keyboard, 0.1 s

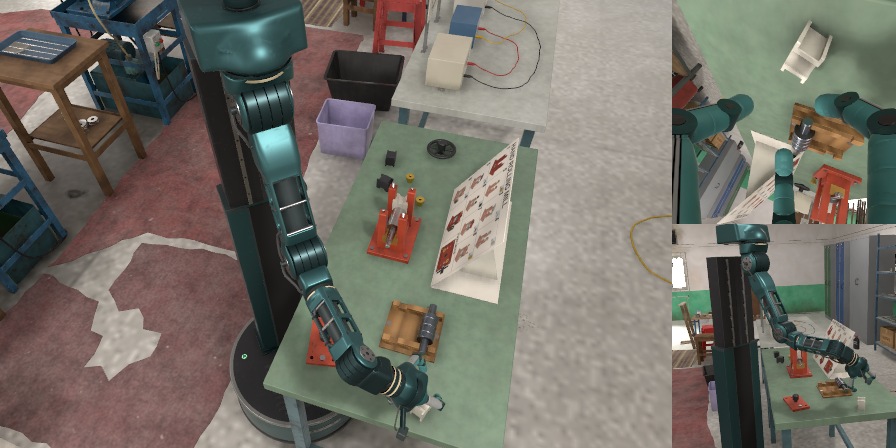R 169 1107 479, 43 83 35, -73 9 68, 61, tips 0 -38 152, 34 19 153, -34 19 152. Base. Camera 1233, -2 75 66, 100 2 0

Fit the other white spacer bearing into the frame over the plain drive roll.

> f1 x1
